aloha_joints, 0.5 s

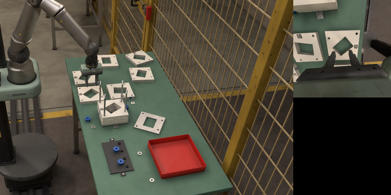R joints 34 17 4 118 -1 45 -121, 406 -217 86, 0 1 -100, -100 -2 0, 42. Torso joints 485. Base. Camera 105 -1836 1281, 29 74 -61, 95 -29 10
[0.594, 0.293, 0.062, 2.067, -0.013, 0.787, -2.116, 0.38, 0.485, 0.000, 0.000, 0.000]

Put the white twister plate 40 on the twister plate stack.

[0.601, 0.355, 0.075, 2.106, -0.041, 0.685, -2.189, 0.38, 0.485, 0.000, 0.000, 0.000]
